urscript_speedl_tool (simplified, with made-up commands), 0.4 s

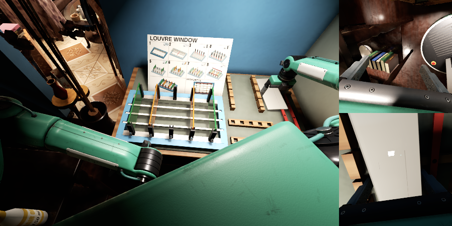R 569 682 592, 0 100 0, 100 0 -2, 99. L -160 623 124, -48 87 -3, 82 44 -36, 110. Base. Head -24 56. Camera 713, 0 83 56, 100 0 0

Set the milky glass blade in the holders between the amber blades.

right: speedl(in_tool([0.000, -0.001, -0.062, 0.00, 0.00, 0.00]), a=5)
right: rq_move(48)
left: speedl(in_tool([0.000, 0.000, 0.000, 0.00, 0.00, 0.00]), a=5)
left: rq_move(0)
set_base([0.000, 0.000, 0.000])
set_head([0.00, 0.00])
